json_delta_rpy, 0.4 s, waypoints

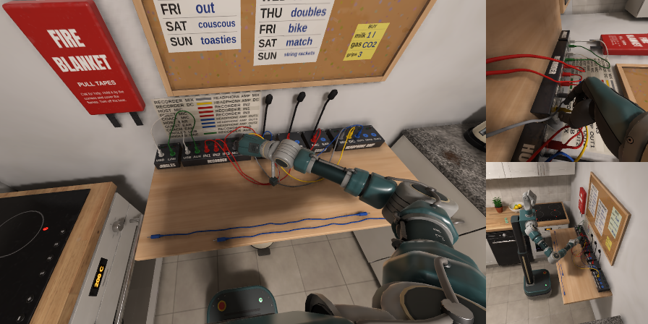R 626 -81 994, 78 3 -62, 10 98 17, 7, tips 15 31 124, 15 62 125, 6 43 74, -10 40 66, -22 39 59. Base. Head -7 52. Camera 129 -13 1528, 61 -7 -79, -12 -99 0

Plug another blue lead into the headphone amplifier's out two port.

{"arm": {"position": {"x": -58.3, "y": -36.9, "z": 40.6}, "rotation": {"roll": 2.6, "pitch": 4.5, "yaw": -8.8}, "grip": 0.06, "thumb": {"thumb_x": 0.0, "thumb_y": 1.1, "thumb_z": 0.0}, "index": {"index_x": -0.4, "index_y": 0.4, "index_z": 0.0}, "middle": {"middle_x": -0.1, "middle_y": 0.0, "middle_z": 0.1}, "ring": {"ring_x": -0.1, "ring_y": 0.0, "ring_z": 0.3}, "little": {"little_x": 0.5, "little_y": 0.4, "little_z": -0.7}}}
